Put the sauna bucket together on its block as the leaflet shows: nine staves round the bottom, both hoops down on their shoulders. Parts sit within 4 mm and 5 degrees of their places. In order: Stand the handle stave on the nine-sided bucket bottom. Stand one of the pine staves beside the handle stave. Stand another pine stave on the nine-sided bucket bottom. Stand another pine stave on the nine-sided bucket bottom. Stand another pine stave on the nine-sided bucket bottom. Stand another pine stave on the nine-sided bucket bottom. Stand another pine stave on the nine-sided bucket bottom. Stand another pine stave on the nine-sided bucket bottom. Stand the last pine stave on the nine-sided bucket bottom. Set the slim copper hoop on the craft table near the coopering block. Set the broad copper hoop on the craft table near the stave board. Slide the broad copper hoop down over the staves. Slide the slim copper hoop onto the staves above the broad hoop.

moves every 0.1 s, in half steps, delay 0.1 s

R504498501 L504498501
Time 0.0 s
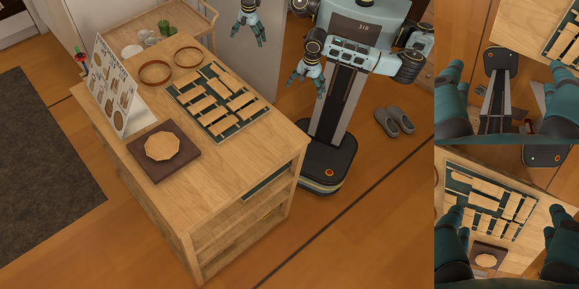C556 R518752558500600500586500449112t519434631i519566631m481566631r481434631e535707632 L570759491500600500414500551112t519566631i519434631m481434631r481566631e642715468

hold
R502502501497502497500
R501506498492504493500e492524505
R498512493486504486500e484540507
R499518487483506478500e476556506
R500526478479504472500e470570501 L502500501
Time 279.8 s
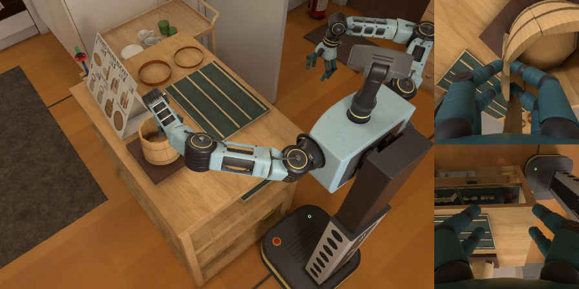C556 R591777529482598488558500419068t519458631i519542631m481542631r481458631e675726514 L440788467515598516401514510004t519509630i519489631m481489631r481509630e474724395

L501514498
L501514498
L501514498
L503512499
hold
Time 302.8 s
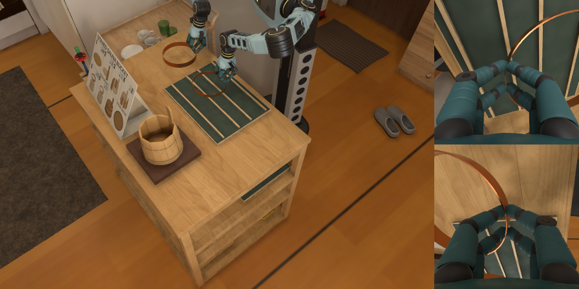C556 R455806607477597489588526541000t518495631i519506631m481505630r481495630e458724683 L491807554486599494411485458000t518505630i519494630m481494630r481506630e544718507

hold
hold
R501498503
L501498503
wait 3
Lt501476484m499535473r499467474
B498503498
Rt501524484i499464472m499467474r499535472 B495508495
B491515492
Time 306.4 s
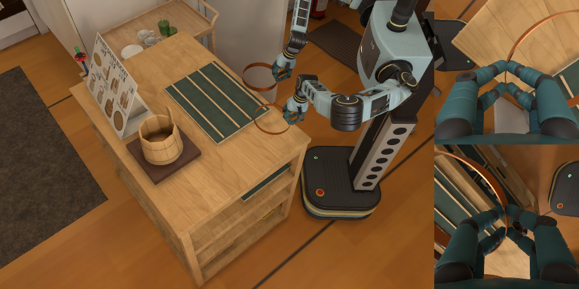C556 R556806552474597502596526494000t518495631i519506631m481505630r481494630e594724618 L562807489485599501401485506000t518505630i519494630m481494630r481506630e586718422

B489519490
B493512493
B496506497
Ri499464473m499467475r499535471
hold
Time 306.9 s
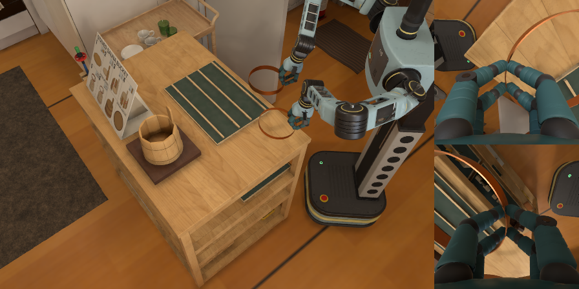C556 R561806546474597503596526491000t518495631i519506631m481505630r481494630e602724611 L566807483485599502402485509000t518505630i519494630m481494630r481506630e587718416

hold
Li499534474m499535474r499467475
hold
hold
hold
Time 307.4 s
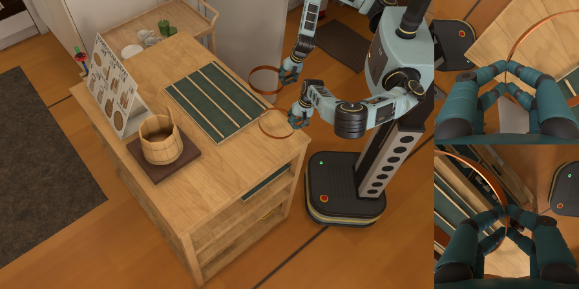C556 R561806547474597503596526491000t518495631i519506631m481505630r481494630e602724611 L566807483485599502402485509000t518505630i519494630m481494630r481506630e587718416

hold
hold
B500503498
B500507496
B500512493
B500516491
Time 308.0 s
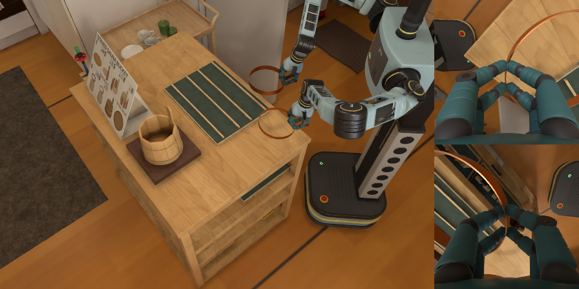C556 R562807546474597502596526490000t518495631i519506631m481505630r481494630e602724610 L566807483485599502402485510000t518505630i519494630m481494630r481506630e586718415

Ri499464473m499467475r499536471 B501521488
Ri499464473m499467475r499536471 B501526485
Ri499464473m499467475r499536471 B501530483
Ri499464473m499467475r499536471 B501533481
Ri499464473m499467475r499536471 B501537478
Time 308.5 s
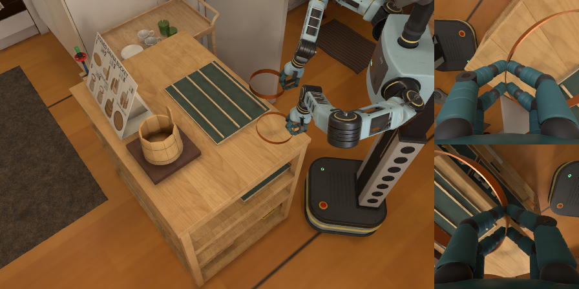C556 R562807539475597504595526485000t518495631i519506631m481505630r481494630e606724601 L563807475485599502402485515000t518505630i519494630m481494630r481506630e581718407

Ri499464473m499467475r499536471 B501542475
Ri499464473m499467475r499536471 B502546473
Ri499464473m499467475r499536471 B502549472
Ri499464473m499467475r499536471 B502552470
Ri499464473m499467475r499536471 B502555468
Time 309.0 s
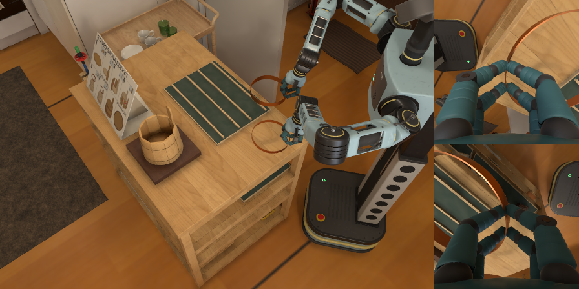C556 R562806525475597506594526476000t518495631i519506631m481505630r481494630e611724584 L556807462485599504404485524000t518505630i519494630m481494630r481506630e568718393

Ri499464473m499467475r499536470 B503558466
Ri499464473m499467475r499536470 B503560465
Ri499464473m499467475r499536470 Lt501475484i499534474m499534474r499467475 B503563463
Ri499464473m499467475r499536470 Li499534474m499534474r499467475 B503565462
Ri499464473m499467475r499536470 Li499534474m499534474r499467475 B503567461
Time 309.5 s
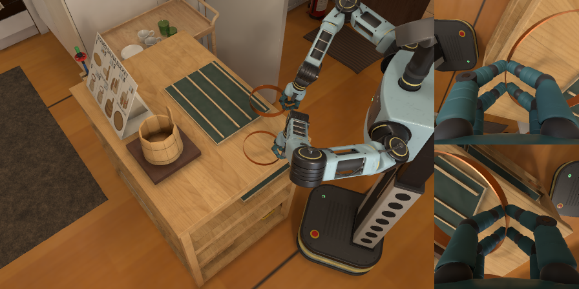C556 R559807507476597509590526464000t518495631i519506631m481505630r481495630e616724560 L546807446486599506408485536000t518505630i519494630m481494630r481506630e549718376

Ri499464473m499467475r499536470 Li499534474m499534474r499467475 B503569460
Ri499464473m499467475r499536470 Li499534474m499534474r499467475 B504570459
Ri499464473m499467475r499536470 Li499534474m499534474r499467475 B504571459
Ri499464473m499467475r499536470 Li499534474m499534474r499467475 B504572458
Ri499464473m499467475r499536470 Lt501475483i499534474m499534474r499467475 B504572458
